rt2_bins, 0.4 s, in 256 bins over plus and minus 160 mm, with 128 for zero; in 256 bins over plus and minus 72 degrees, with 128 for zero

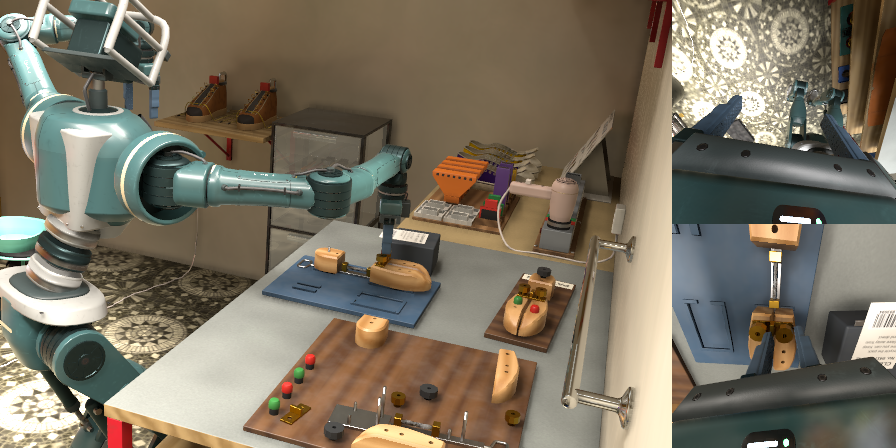R 556 -364 96, 0 0 -100, 73 68 0, 30. L 301 288 316, 0 0 -100, 0 -100 0, 110. Base. Camera -756 -1481 728, 68 66 -32, 72 -69 7

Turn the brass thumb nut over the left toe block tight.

0 128 128 126 128 128 200 186 128 128 128 128 128 128 0 128 128 128
